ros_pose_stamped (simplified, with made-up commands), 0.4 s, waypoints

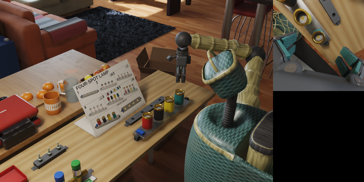R 498 -341 218, 0 0 -100, 54 -84 0, 112. Base. Camera -328 1011 1120, 55 -64 -54, -76 -65 -1
pose: {position: {x: 0.4979, y: -0.3406, z: 0.2178}, orientation: {x: 0.959, y: 0.284, z: -0.001, w: 0.000}}
gripper: {position: 0.1120}
base: {forward: 0.0000, left: 0.0000, turn_left: 0.000}

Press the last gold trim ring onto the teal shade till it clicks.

finished: true
